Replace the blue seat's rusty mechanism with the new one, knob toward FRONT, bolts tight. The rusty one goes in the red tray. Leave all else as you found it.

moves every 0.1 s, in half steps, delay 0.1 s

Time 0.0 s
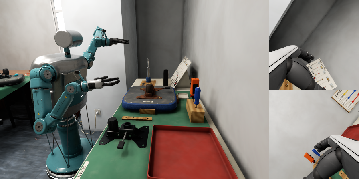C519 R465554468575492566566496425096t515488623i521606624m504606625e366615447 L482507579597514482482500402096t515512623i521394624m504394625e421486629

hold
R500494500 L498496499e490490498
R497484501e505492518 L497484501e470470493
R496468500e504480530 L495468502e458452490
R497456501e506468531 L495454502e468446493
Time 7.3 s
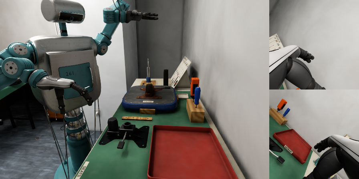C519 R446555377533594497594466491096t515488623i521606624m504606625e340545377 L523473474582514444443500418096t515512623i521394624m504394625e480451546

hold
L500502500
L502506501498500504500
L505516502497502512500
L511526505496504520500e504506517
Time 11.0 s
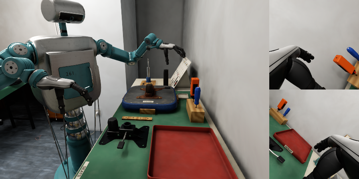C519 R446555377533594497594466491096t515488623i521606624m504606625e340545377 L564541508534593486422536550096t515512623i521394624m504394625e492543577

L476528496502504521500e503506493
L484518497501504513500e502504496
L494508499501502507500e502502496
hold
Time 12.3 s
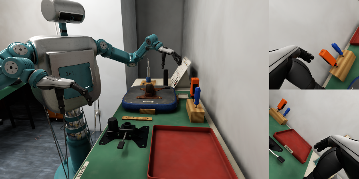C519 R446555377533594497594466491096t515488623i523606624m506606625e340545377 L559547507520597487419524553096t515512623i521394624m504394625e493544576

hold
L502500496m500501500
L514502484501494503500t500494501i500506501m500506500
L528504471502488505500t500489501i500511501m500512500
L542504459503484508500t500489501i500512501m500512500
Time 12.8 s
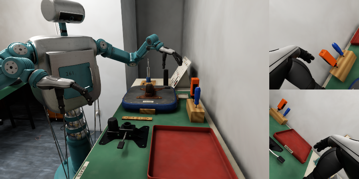C519 R446555377533594497594466491096t515488623i523606624m506606625e340545377 L562547504519598488416522550090t515506624i521401626m504400625e496543573

L550506450504480511500t500487500i500512500m500512500
L560506439505476513500t500497500i500501500m500501500
L565506432505474513500t500488500i500507500m500504500
L563506432505474513500t500496500i500503500m500504500
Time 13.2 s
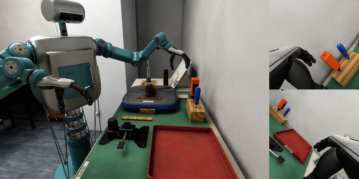C519 R446555377533594497594467491096t515488623i523606624m506606625e340545377 L574548493511599494407512536071t515495625i521410626m504408625e506540552

L559506436505476513500
L550504446504480511500t500496500i500502500m500502500
L542504455504482506500t500485499i500509500m500504500
L533504464505486504500t500498500i500501500m500502500
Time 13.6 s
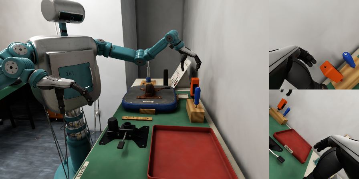C519 R446555377533594497594466491096t515488623i523606624m506606625e340545377 L584549482502600499402503521056t515487624i521416626m504414625e511533532

L525504474503490503500t500505500m500501500
L514504484501494503500
hold
Lt500502500
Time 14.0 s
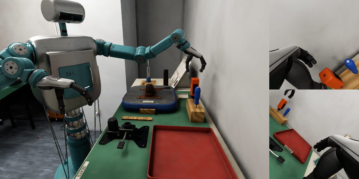C519 R446555377533594497594466491096t515488623i523606624m506606625e340545377 L587550478500600500401500516061t515491624i521415626m504415625e511529524

hold
hold
hold
L504522500
L505544498498502499500
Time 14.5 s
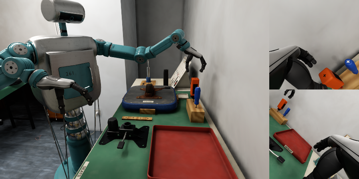C519 R446555377533594497594466491096t515488623i523606624m506606625e340545377 L588550478500600500401500516062t515491624i521415626m504415625e511530524

L506566496
L503578497
L501580498
L500572500
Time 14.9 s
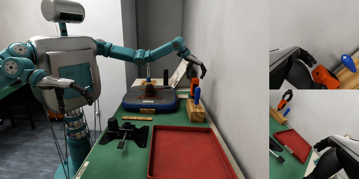C519 R446555377533594497594466491096t515488623i523606624m506606625e340545377 L588564477500600500401500517062t515492624i521415626m504415625e509537526

L500558500
L500546500
L500534500
L500526500
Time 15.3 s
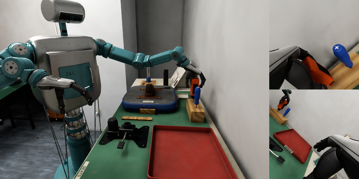C519 R446555377533594497594466491096t515488623i523606624m506606625e340545377 L589576477500600500401500517062t515492624i521415626m504415625e508541526

L500514500
L500506500
hold
hold
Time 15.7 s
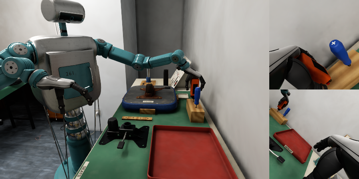C519 R446555377533594497594466491096t515488623i523606624m506606625e340545377 L589579477501600499401501517062t515492624i521415626m504415625e507542526

Lt500497500i500502500m500503500
Lt500495500i500504500m500505500
Li500504500m500505500
Lt500496500i500505500m500505500
Lt500496500i500505500m500505500
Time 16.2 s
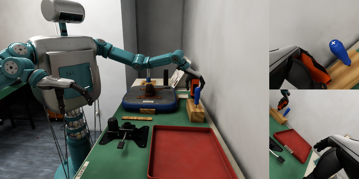C519 R446555377533594497594466491096t515488623i523606624m506606625e340545377 L589579477500600500401501517052t515487625i521419626m504420625e507542526

Lt500496500i500505500m500505500
Lt500496500i500505500m500505500
Lt500496500i500506500m500500499
Lt500496500i500506500m500498500
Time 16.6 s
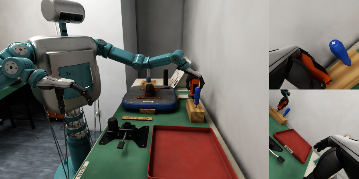C519 R446555377533594497594466491096t515488623i523606624m506606625e340545377 L589579477501600500401501517043t515483625i521425626m504425626e507542526

Lt500496500i500501500
Lt500496500
Lt500496499i500506499m500502500
Lt501486497i500515497m500506499
Lt502475493i499522495m500509498
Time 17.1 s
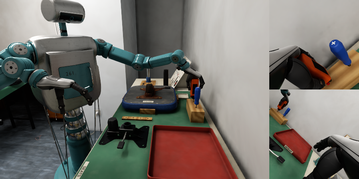C519 R446555377533594497594466491096t515488623i523606624m506606625e340545377 L589579477501600500401501517038t515478624i521426626m504424625e507542526

Lt502472491i499523493m500509497
Lt503471491i499524493m500509497
Lt503471491
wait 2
L500482500
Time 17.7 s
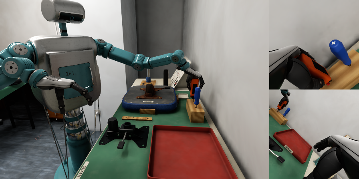C519 R446555377533594497594466491096t515488623i523606624m506606625e340545377 L589579477501600499401501517036t515478624i522427626m504426625e507542526

L500464500
L500442500500500500500
L497430501
L500414500
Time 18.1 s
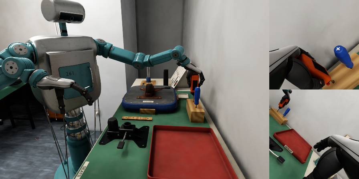C519 R446555377533594497594466491096t515488623i523606624m506606625e340545377 L588569477500600500401500517036t515478624i522427626m504426625e509538526

L496402498502502501500
L478402499502510501500
L457416499500520500500e509480524
L442442498500530500500
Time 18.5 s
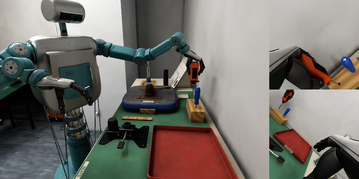C519 R446555377533594497594466491096t515488623i523606624m506606625e340545377 L584550477500600500403500524036t515478624i522427626m504426625e511532527

L431466498502536501500
L425482496501538503500
L425484496499538502500
L425486496499538502500
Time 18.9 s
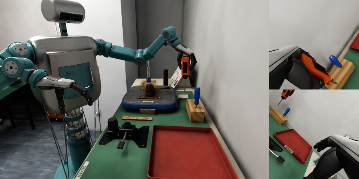C519 R446555377533594497594466491096t515488623i523606624m506606625e340545377 L569544476500600500413500549036t515478624i522427626m504426625e510536535

L425486497499538502500
L425486497501538503500
L427484496501538503500
L425484496499540502500
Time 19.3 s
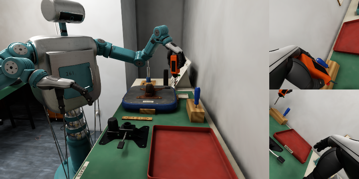C519 R446555377533594497594466491096t515488623i523606624m506606625e340545377 L554541476500600501429500570036t515478624i522427626m504426625e509538540

L425484496499540502500
L425484496499538502500
L425486496501538503500t504470490e500496520
L430486495501536503500e502486525
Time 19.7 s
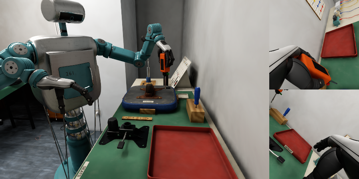C519 R446555377533594497594466491096t515488623i523606624m506606625e340545377 L538538475500600500451500587036t515478624i522427626m504426625e508539544

L438486497499532502500e502482525
L460492497499520502500e502490516
hold
hold
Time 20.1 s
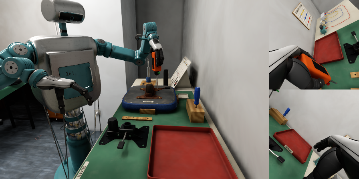C519 R446555377533594497594466491096t515488623i523606624m506606625e340546377 L530537474500600501465499594036t515478624i522427626m504426625e509537547

hold
B500500501
B500500507
L500498500 B500501518
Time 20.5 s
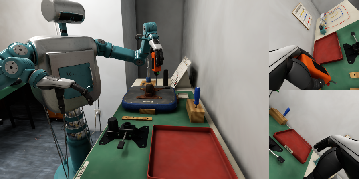C519 R447555377533594497594466492096t515488623i523606624m506606625e341546377 L530537475499600500464499593036t515478624i522427626m504426625e508537548

B501501531
B502501543
B502501553
B503502561
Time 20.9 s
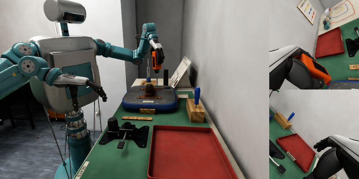C519 R462555386533594501594466503096t515488623i523606624m506606625e357546372 L533537493499600500453499588036t515478624i522427626m504426625e502537563

B503502568
B503502573
B503502576
B503502576
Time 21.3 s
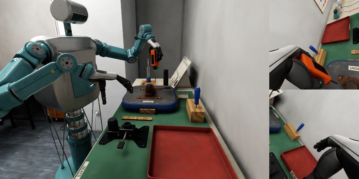C519 R486555405532594509591467523096t515488623i523606624m506606625e387546369 L532537525499600500435499576036t515478624i522427626m504426625e487537586

B503502573
B503502569
B503502562
B502501554
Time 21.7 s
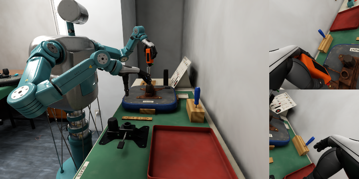C519 R506555428530594515584467542096t515488623i523606624m506606625e416546372 L525537555499600500420500561036t515478624i522427626m504426625e468537606

B502501544
R498500499501500498500 B501501532
B501501519
hold
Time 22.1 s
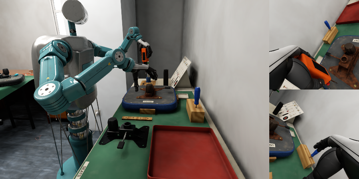C519 R513555441529594518579466551096t515488623i523606624m506606625e430546376 L519537570499600500414500552036t515478624i522427626m504426625e457537614

hold
Lt505470490m500508498
hold
hold
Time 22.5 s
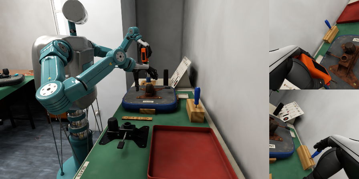C519 R513555441529594518579466551096t515488623i523606624m506606625e430546376 L519537569499600500415499552036t516478624i522427626m504426625e457537614

L491514496500512500500
L483528490500524500500
L479538488500530500500
L479538488500532500500
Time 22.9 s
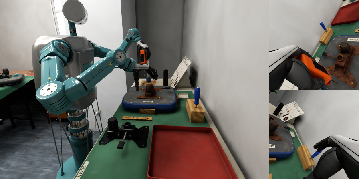C519 R513555441529594518579466551096t515488623i523606624m506606625e430546376 L516542568499600500423499563036t517478624i522427626m504426625e455540615

L480538487500532500500
L480538487501532503500
L479540488501532503500
L479540488500532500500
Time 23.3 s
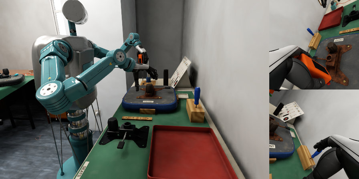C519 R513555441529594518579466551096t515488623i523606624m506606625e430546376 L512550565499600501440498580036t517478624i522427626m504426625e451544615

L479536488500530500500
L483530490500528500500
L490518493t502470490
L497506497500506500500
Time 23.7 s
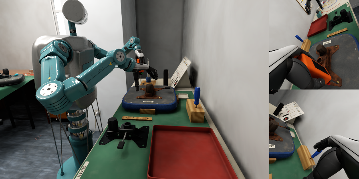C519 R513555441529594518579466551096t515488623i523606624m506606625e430546376 L509557563499600501455499589036t517478624i522427626m504426625e449547615

hold
hold
L501500498
L508514491501500503500
L515522485
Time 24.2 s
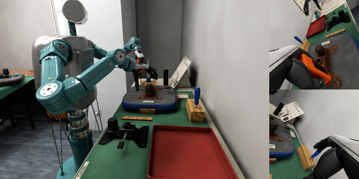C519 R513555441529594518579466551096t515488623i523606624m506606625e430546376 L509558563499600501456499590036t516478624i522427626m504426625e450547614

L514514489
hold
L500500500
L500504500
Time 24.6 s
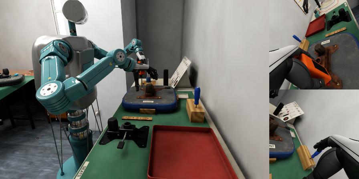C519 R513555441529594518579466551096t515488623i523606624m506606625e430546376 L511561561498600501456498590036t516478624i522427626m504426625e451548613

L500508500
L500508500
L498506499
L498504499
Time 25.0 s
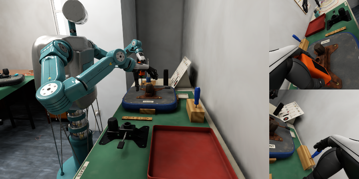C519 R513555441529594518579466551096t515488623i523606624m506606625e430546376 L511563561498600501456498590036t516478624i522427626m504426625e450549613

L500506500
L500506500
L499508502
L499510502
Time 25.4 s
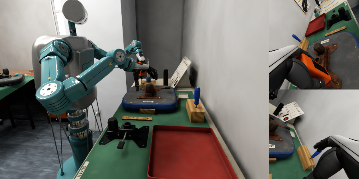C519 R513555441529594518579466551096t515488623i523606624m506606625e430546376 L511563561498600501456498590036t516478624i522427626m504426625e450549613

hold
L500512500
hold
hold
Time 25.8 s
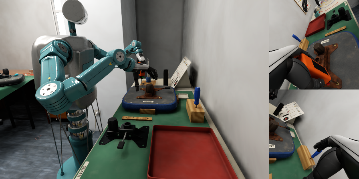C519 R513555441529594518579466551096t515488623i523606624m506606625e430546376 L511564561499600501456498590036t515478624i522427626m504426625e450549613

hold
L499512502
hold
hold
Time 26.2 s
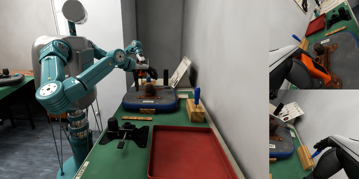C519 R513555441529594518579466551096t515488623i523606624m506606625e430546376 L511564561499600501456498590036t515478624i522427626m504426625e449549613

hold
hold
hold
hold
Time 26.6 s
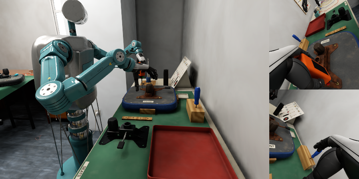C519 R513555441529594518579466551096t515488623i523606624m506606625e430546376 L511563561499600501456498590036t515478624i522427626m504426625e450549613

hold
hold
L500514500
L500512500
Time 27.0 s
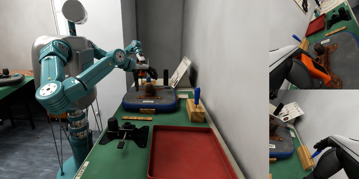C519 R513555441529594518579466551096t515488623i523606624m506606625e430546376 L511563561499600501456498590036t515478624i522427626m504426625e450549613

hold
hold
hold
hold
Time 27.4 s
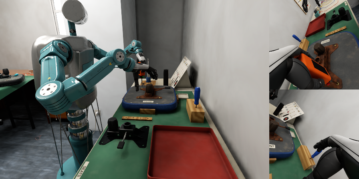C519 R513555441529594518579466551096t515488623i523606624m506606625e430546376 L511563561499600501456498590036t515478624i522427626m504426625e450549613

hold
L499512502
hold
hold
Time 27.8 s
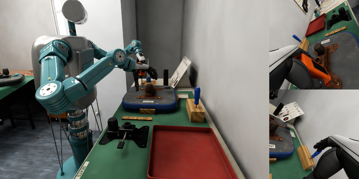C519 R513555441529594518579466551096t515488623i523606624m506606625e430546376 L511563561499600501456498590036t515478624i522427626m504426625e450549613

hold
hold
hold
L500514500
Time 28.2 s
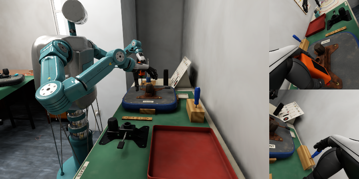C519 R513555441529594518579466551096t515488623i523606624m506606625e430546376 L511563561499600501456498590036t515478624i522427626m504426625e450549613

L500512500
hold
hold
hold
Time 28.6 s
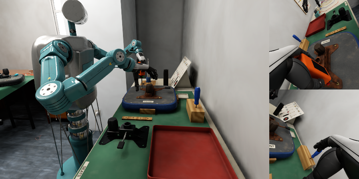C519 R513555441529594518579466551096t515488623i523606624m506606625e430546376 L511563561499600501456498590036t515478624i522427626m504426625e450549613

hold
hold
hold
hold
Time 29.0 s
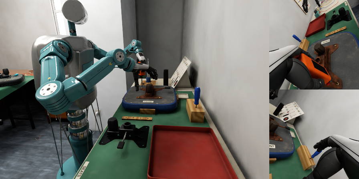C519 R513555441529594518579466551096t515488623i523606624m506606625e430546376 L511563561499600501456498590036t515478624i522427626m504426625e450549613

hold
hold
hold
hold
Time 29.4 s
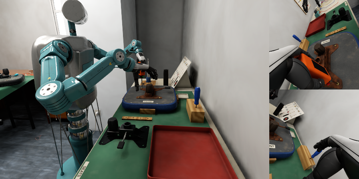C519 R513555441529594518579466551096t515488623i523606624m506606625e430546376 L511563561499600501456498590036t515478624i522427626m504426625e450549613

hold
L499490502
L498470499
L498456486
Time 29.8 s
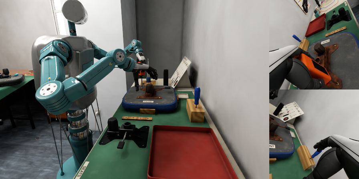C519 R513555441529594518579466551096t515488623i523606624m506606625e430546376 L511561561498600502456498590036t515478624i522427626m504426625e451548613

L495460467500502500500
L489478441500506500500t505470490i498524493m501508498
L485496419500510500500
L484504403500512500500
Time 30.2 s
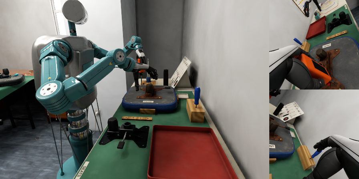C519 R513555441529594518579466551096t515488623i523606624m506606625e430546376 L509555550498600502459497591036t517478624i520427626m505427625e457547608

L482504396500512500500
L481504395500512500500
L480504397498512499500
L482502407498512499500
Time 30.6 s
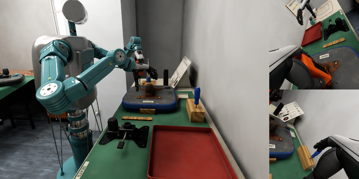C519 R513555441529594518579466551096t515488623i523606624m506606625e430546376 L506557530498600503467497594036t517478624i520427626m505427625e466550595

L483502418497510501500t501470490
L488502433497508501500
L491502450500506500500
L495500472
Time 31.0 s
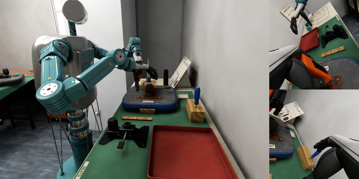C519 R513555441529594518579466551096t515488623i523606624m506606625e430546376 L503557514497600502473498596036t516478624i520427626m505427625e470550585

hold
L500498500498500499500
hold
L499502502
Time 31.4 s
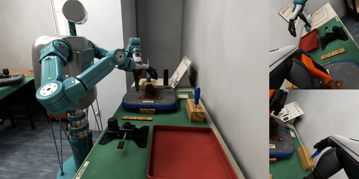C519 R513555441529594518579466551096t515488623i523606624m506606625e430546376 L502558512498600502474498597036t516478624i520427626m505427625e471551585

L500514500499500497500
L500522500
L500518500499500497500
hold
